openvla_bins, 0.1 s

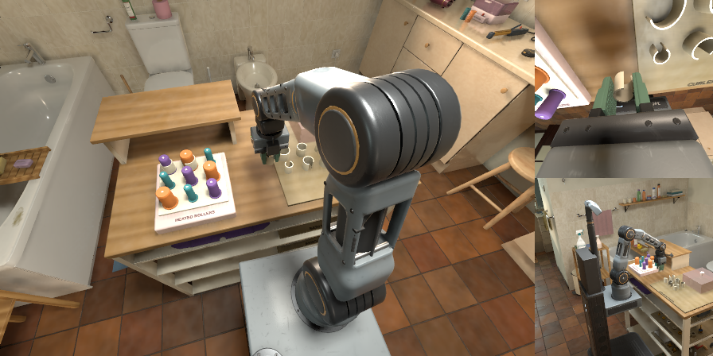R 6 -66 667, 0 58 82, 97 -20 13, 28. Base. Camera 620, 0 -57 -82

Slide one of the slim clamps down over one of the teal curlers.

110 123 126 128 128 128 2 128 128 128
